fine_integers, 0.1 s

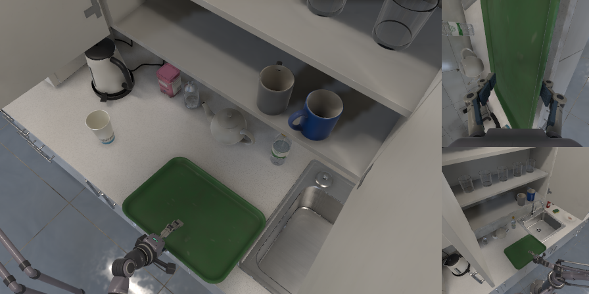R 310 81 80, 74 -1 -67, -67 0 -74, 79. Camera 144 -241 1249, 38 30 -87, 61 -79 0
31021,8118,7963,-17253,17351,-7679,7928

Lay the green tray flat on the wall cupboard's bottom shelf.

31640,8153,12076,-16321,16443,-8594,5062
